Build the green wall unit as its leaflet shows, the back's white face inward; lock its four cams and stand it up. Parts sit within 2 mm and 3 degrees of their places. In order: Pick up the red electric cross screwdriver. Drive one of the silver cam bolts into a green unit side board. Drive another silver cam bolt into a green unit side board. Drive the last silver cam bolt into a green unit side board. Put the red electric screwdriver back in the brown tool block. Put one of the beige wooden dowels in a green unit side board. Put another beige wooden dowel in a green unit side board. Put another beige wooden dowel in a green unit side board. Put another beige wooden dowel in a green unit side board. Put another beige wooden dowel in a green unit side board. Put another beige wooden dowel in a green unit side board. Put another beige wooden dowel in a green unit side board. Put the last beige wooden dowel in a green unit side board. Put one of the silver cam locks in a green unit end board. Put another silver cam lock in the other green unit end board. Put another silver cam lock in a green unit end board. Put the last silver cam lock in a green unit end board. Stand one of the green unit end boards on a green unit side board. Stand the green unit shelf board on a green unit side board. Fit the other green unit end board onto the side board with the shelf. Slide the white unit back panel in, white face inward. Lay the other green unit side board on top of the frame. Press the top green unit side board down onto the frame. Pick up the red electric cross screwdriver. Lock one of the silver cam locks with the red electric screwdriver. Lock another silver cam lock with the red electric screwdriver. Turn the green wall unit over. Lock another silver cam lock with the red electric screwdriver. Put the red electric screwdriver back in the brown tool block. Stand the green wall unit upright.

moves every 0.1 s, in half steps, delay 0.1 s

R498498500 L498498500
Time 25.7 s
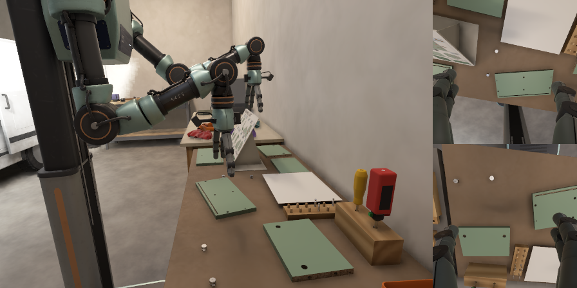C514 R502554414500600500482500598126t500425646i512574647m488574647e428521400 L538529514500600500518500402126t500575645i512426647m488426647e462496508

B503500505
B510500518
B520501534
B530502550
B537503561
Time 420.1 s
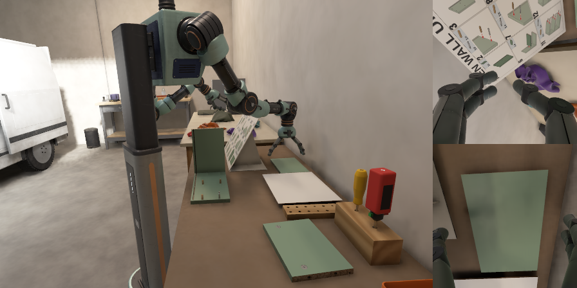C514 R586598560500600500600500502126t500414639i512584640m488585640e525523512 L511542631567568531428548550021t500520645i512482647m488482647e407539584

R506524457
R503524475
R500526491499500497500
R498526499
R498526499
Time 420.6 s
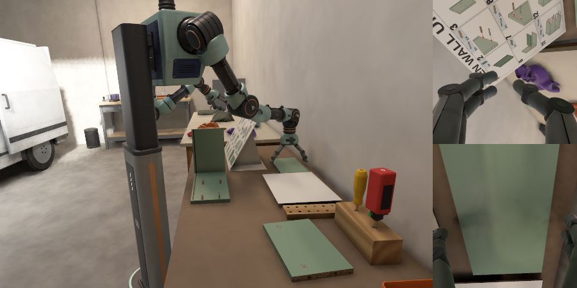C514 R587605553501600500600499502126t500414639i512584640m488585640e525526507 L511542631567568531428548550021t500520645i512482647m488482647e407539584

R498524499
R497522497
R499510497501500498500
hold
R498498499
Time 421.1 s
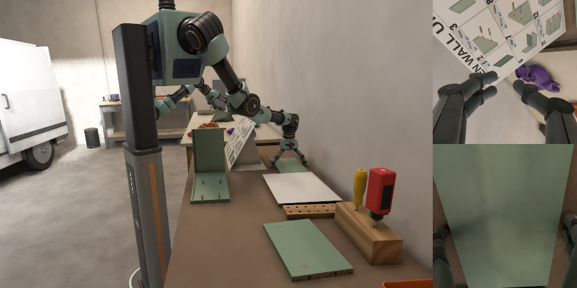C514 R587610553501600500600499502126t500414639i512584640m488585640e527525507 L511542631567568531428548550021t500520645i512482647m488482647e407539584

Rt500507504i500495503m500496503
Rt500515506i500487506m500488506
Rm500488506
Rt500511504i500489504m500488504
Rt500506502i500504498m500491502
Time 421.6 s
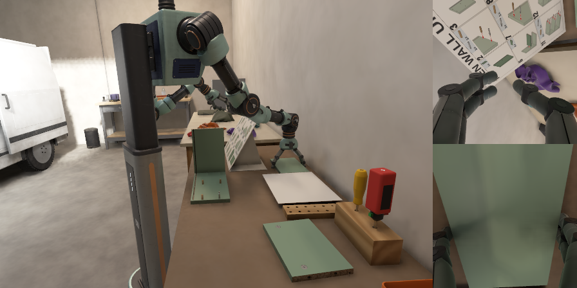C514 R586610554501600500600499502126t500423643i512575645m488576645e526525507 L511542631567568531428548550021t500520645i512482647m488482647e407539584

Rt500499500i500492503m500492503
Rt500513505i500481506m500483506
Rt500528507i500469507m500473507
Rt500535508i500471506m500471506
Rt500542508i500469503m500468503
Ri500468503m500467503
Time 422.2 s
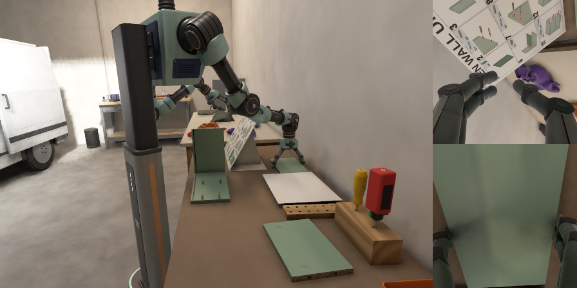C514 R587610554502600500600498502126t500422643i512571647m488571647e527525507 L511542631567568531428548550021t500520645i512482647m488482647e407539584

Rt500540508
hold
hold
R496496498500500500500
R496488498
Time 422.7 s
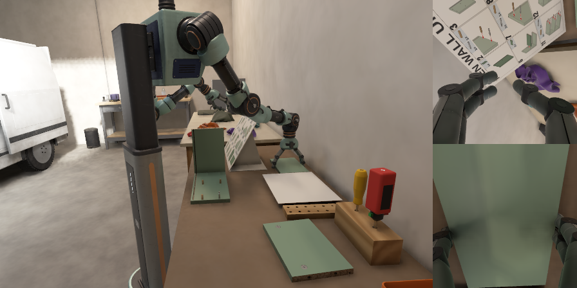C514 R587610554501600500600499502126t500422643i512570646m488570646e527525507 L511542631567568531428548550021t500520645i512482647m488482647e407539584

R499472497500500500500
R499458497
R500446496
R500440489501502498500
R503436473505502494500
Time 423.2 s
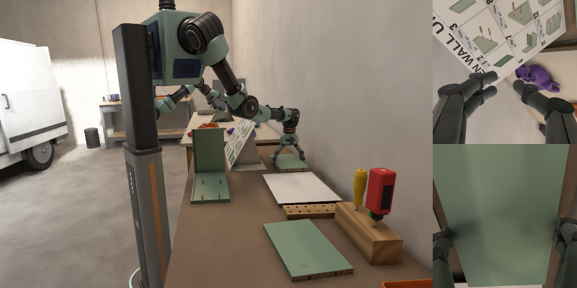C514 R587603553500600500600500502126t500422643i512570646m488570646e524527506 L511542631567568531428548550021t500520645i512482647m488482647e407539584

R504438453509504491500
R502434442512504488500
R500428436514504484500
R493426438514502484500
R490424440513502482500
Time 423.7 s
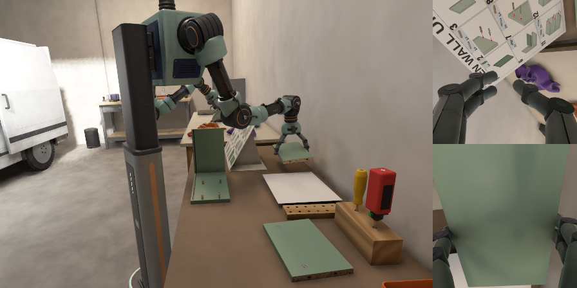C514 R587586542510599508599490499126t500422643i512570646m488570646e515535493 L511542631567568531428548551021t500520645i512482647m488482647e407539584

R483424444513500482500
R477428448512498483500
R473436453511496485500
R473446462508496486500
R479460473507496490500t500541508i500470503
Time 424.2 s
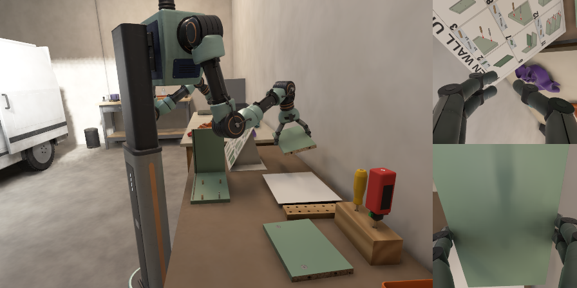C514 R583567528526595519597474497126t500422643i512570646m488570646e507540473 L511542631567568531428548551021t500520645i512482647m488482647e407539585

R485470480504498491500
R492484490
hold
hold
hold
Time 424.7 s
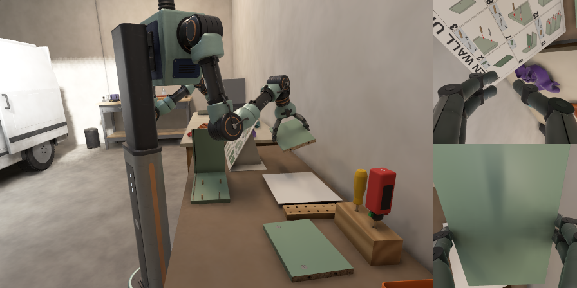C514 R580561524532592523595468498126t500422643i512570645m488570646e505540465 L511542631567568531428548550021t500520645i512482647m488482647e408539584

B494498496
B482495489
B469491482
B457488475
B449486470
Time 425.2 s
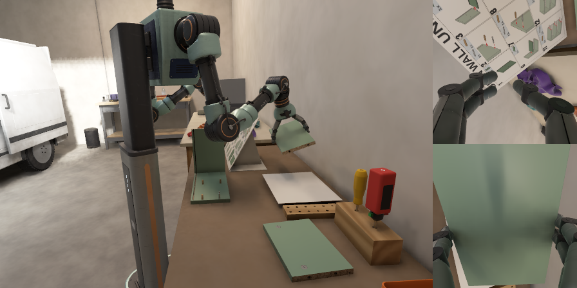C514 R576561516532592521595468496126t500422643i512570645m488570646e498540457 L511543625568568528430548552021t500520645i512482647m488482647e405539580

B442484465
B439484463
B436483461
B439484463
B446485467
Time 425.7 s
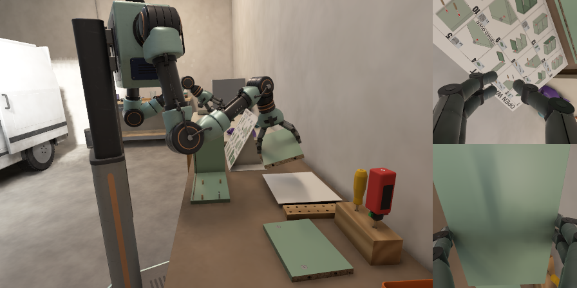C514 R553561474534592517593468483126t500422643i512570645m488570646e469540428 L502542591571568520437548561021t500520645i512482647m488482647e392539561

B451487470
Rt500542508m500469504 B461490477
B472493483
B486496491
hold
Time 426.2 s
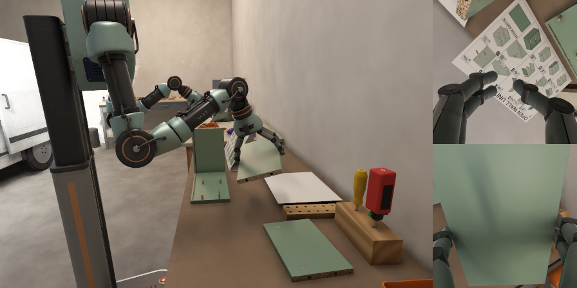C514 R531561445537592514591468474126t500422643i512570645m488570646e444540408 L492541566573567513444548567021t500520645i512482647m488482647e380539548

hold
hold
hold
hold
hold
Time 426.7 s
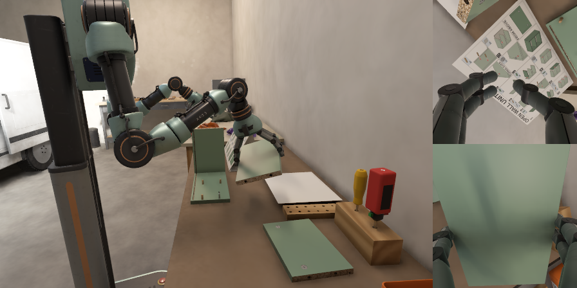C514 R531561445536592514591468474126t500422643i512570645m488570646e443540407 L493542566573568512444548567021t500520645i512482647m488482647e380539548

hold
hold
hold
hold
R491496505504498501500 L493496493491498503500
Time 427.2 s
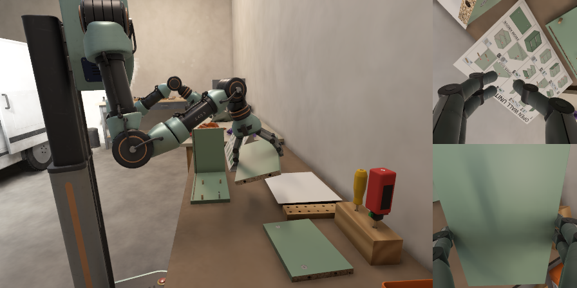C514 R531561445536592514591468474126t500422643i512570645m488570646e443540407 L492542566573568512444548567021t500520645i512482647m488482647e380539548

R486498512508496501500 L490494484481496507500
R483500519514494500500 L489494480474496510500
R479500527518492501500 L489494478470494511500
R474502536524490502500 L490494476466494513500
R469502542528488503500 L490492474466494513500
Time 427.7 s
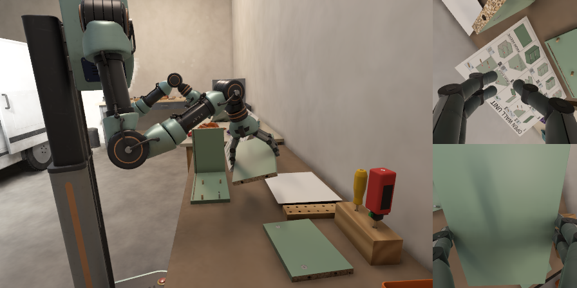C514 R528562449535591524592471475126t500422643i512570645m488570646e441540405 L490541562568574503438555556021t500520645i512482647m488482647e383538553

R464504545532486505500 L488494474466494513500
R462502548536484506500 L488492472466492513500
R459504552536484504500 L488492474467492513500
R459504550536486504500 L490492474467494513500
R461504550536486506500t500543508i500471504m500470504 L490494474467494513500
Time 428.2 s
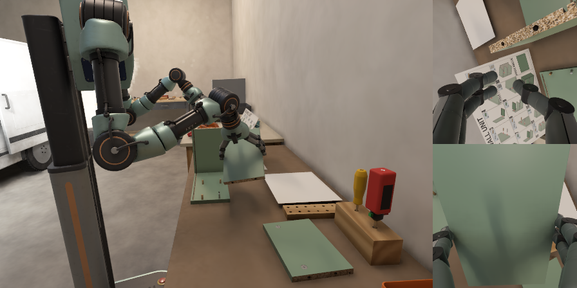C514 R519563462527581553596481480126t500422643i512570645m488570646e434539399 L488540554559579483428561533021t500520645i512482647m488482647e386536562

R461504550536486506500 L488494474467494515500
R461504550538486504500 L488494474467494515500
R459504550538486504500 L488492474467494515500
R460504548536488504500 L490492474467492515500
R459504550538488504500 L490492474467492515500
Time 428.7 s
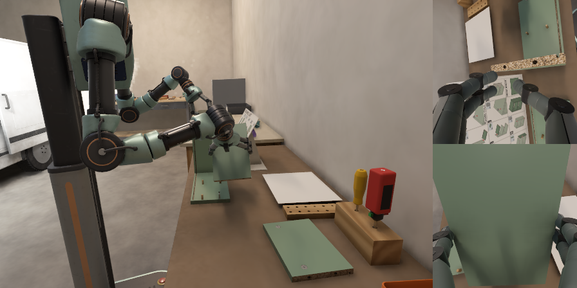C514 R509564477516560579599490487126t500422644i512570645m488570646e427539400 L485538547549579463418557511021t500520645i512482647m488482647e388533568

R460504548537488506500 L488492474467494515500
R462504548538488504500 L488494474467494515500
R459504550538490504500 L488494472467492515500
R460504548536490504500 L488494474467492515500
R460504544534490504500 L488492474467494515500
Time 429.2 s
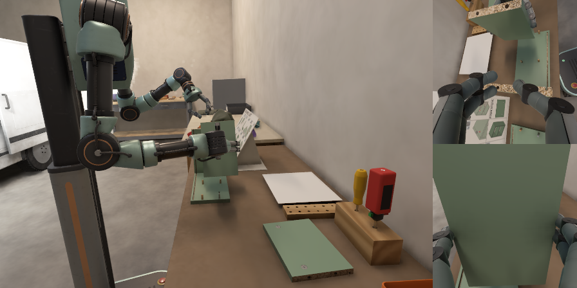C514 R499566491506530595600496495126t500422644i512570645m488570646e421540409 L482537540542571443411544489021t500520645i512482647m488482647e387532571

R463504543534490504500 L488492474467494515500
R470506536528492505500 L490494474469494515500
R477508529522496504500 L490494474469494515500
R485516516514498502500 L488492472467492515500
R493522503 L488492472467492515500
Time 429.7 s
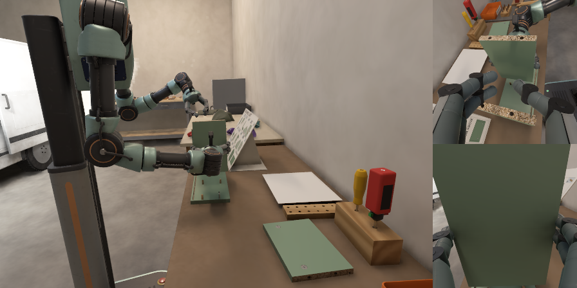C514 R490567502498503600600500502126t500422644i512570645m488570646e420541419 L480535533536558427407525474021t500520645i512482647m488482647e385531571

R496516497 L488492474469494515500
L488494474469494515500
L489496478474494512500
L492496485483496507500
L495496493491498505500
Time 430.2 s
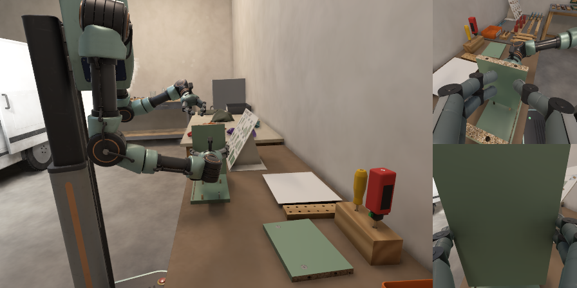C514 R490571503498501600600500502126t500422644i512570645m488570646e421541420 L477533526534540415407503464021t500520645i512482647m488482647e381532568

hold
hold
hold
R498502498 L508502473
R500508498 L519506448500500498500
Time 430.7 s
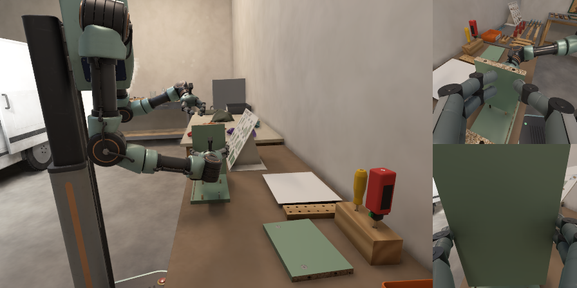C514 R490571503498501600600500502126t500422644i512570645m488570646e421541420 L477533525534538414407499463021t500520645i512482647m488482647e380532567

R503514496500498500500 L528506430
R503516496 L531510424
R501514496 L527516432
R500510498 L521522447
R498506500 L512524461500502498500
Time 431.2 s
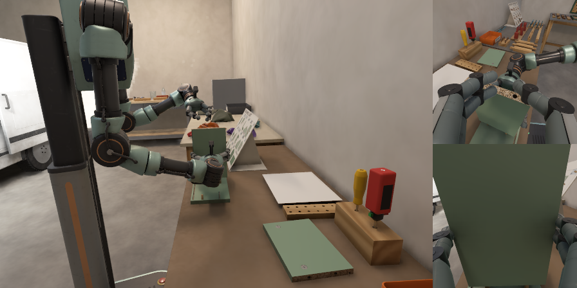C514 R490575502497501600600500503126t500422644i512570645m488570646e423541420 L484537508534537414407500463021t500520645i512482647m488482647e391541538

L508524473
L505516485
hold
hold
hold
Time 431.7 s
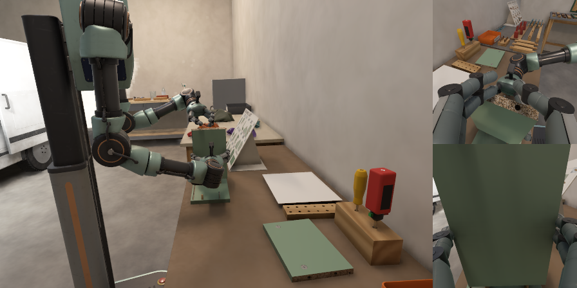C514 R490576502497501600600500503126t500422644i512570645m488570646e424541420 L486541503534537414407500464021t500520645i512482647m488482647e394541527

hold
hold
R498496500 L496498501
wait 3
R496500499
R496502499
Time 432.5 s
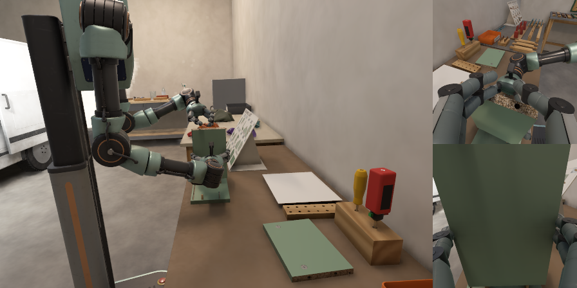C514 R490575503497501600600500503126t500422644i512570645m488570646e424541420 L486541503534537414407500464021t500520645i512482647m488482647e394541527

R498506500
R500506500
R498508500
R498506500
R498504500
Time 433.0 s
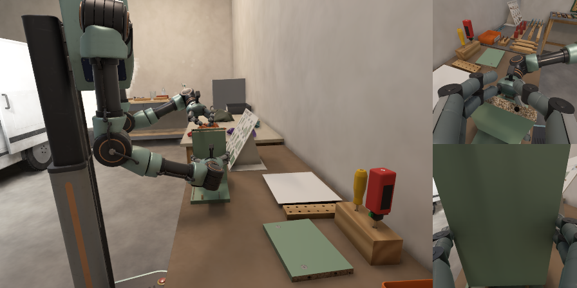C514 R490578503497501600600500503126t500422644i512570645m488570646e425541421 L486541503534537414407500464021t500520645i512482647m488482647e394541527

L498498500
hold
hold
L500512500
L498524500
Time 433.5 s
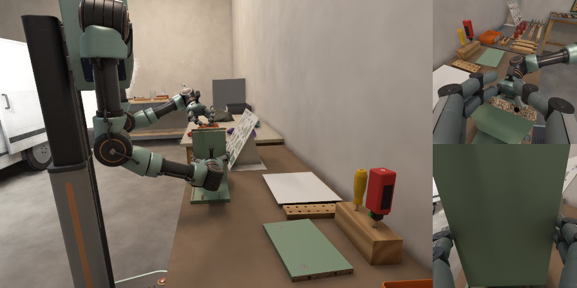C514 R490578503497501600600500503126t500422644i512570645m488570646e425541421 L486541503534537414407501464021t500520645i512482647m488482647e394541527

R498508500 L498528500
R498514500 L498524500
R498520498498500500500 L498520500
R498524498 L498524500
R498528498 L498528500
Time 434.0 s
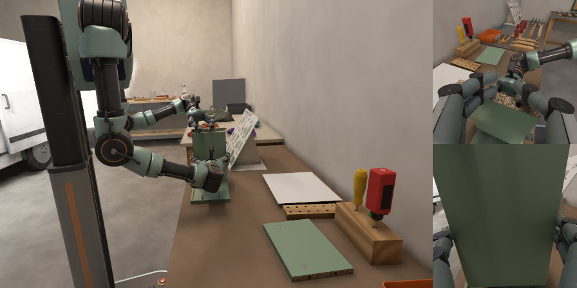C514 R490579503497500600600500503126t500422644i512570645m488570646e426541421 L486547503535536413407502464021t500520645i512482647m488482646e393541527

R498532498 L500532502
R498534498t500539508i500465504m500465504 L500536502
R498536498 L500542502m500499501
L500544502
L500546502
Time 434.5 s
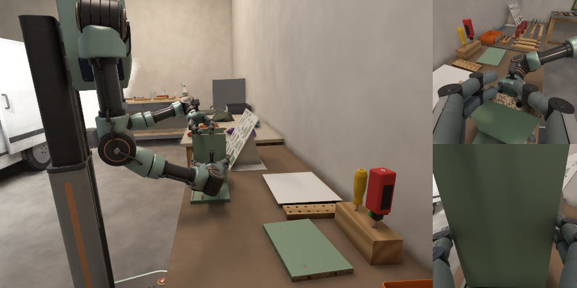C514 R490582503497499600600499503126t500422644i512570645m488570646e429541422 L486549502536534413407505463021t500520645i512482647m488482645e392541528

L500546502m500498502
Lm500498503
L498544502504500515500
Lm500497504
hold
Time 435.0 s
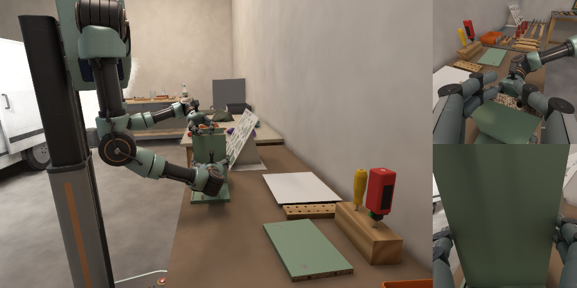C514 R490582503497499600600499503126t500422644i512570645m488570646e429541422 L486550502537534413407506463021t500520645i512482647m488482645e391541528

hold
R496518499t500520507i500482504m500483504 Lm500496504
R496510499t500501500i500500501m500500501
R498504500t500499500i500501500m500501500
R498498500t500497499i500502500m500502500 L498542502m500494504
Rt500496498i500502500m500502500 L496526501
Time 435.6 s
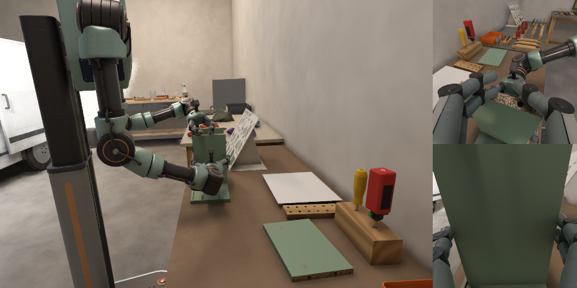C514 R490582503497501600600499503126t500421643i512573645m488573645e428542422 L486550503537534413407506463020t500520645i512482647m488484646e391541528

Rt500493496i500508498m500507498 L496510501m500493504
Rt500492494i500513494m500513494 L498492500m500493503
R501498496t500496497i500510495m500510495 L500474502
R500498474i500505497m500505497 L496452513m500495500
R500494451t500502502i500499501m500499501 L486440526m500502498
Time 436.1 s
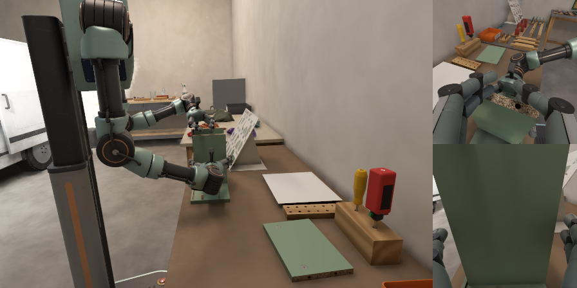C514 R490581502497501600600500503126t500413638i512585640m488585640e426542421 L486546504534537414407501463024t500520645i512482647m488477650e392542527

R498476449t500494496i500506496m500506495 L483446528m500504497
R498452461t500494495i500506495 L486456522m500504498
R500424478t500494495 L492476513
R501402492 L495492505
R500390500
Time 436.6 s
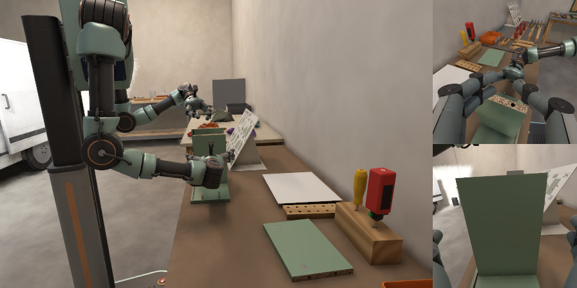C514 R490569492497502600600500503126t500408634i512591636m488591636e422541411 L483535509534538414407501463022t500520645i512482647m488480647e392541538

R498388500 L498500500
R496390497
R496390499
R496414499
R498436500
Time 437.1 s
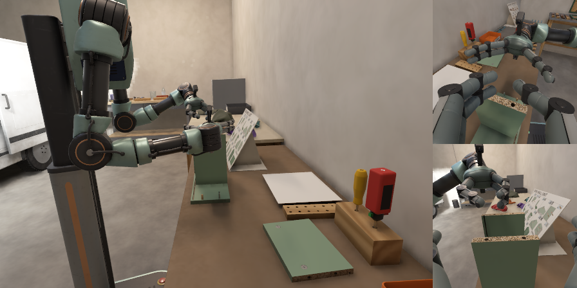C514 R490540492497502600600500503126t500407634i512591635m488591635e418539406 L483535509534537414407500463022t500520645i512482647m488481647e392541539

R498466500
hold
hold
hold
hold
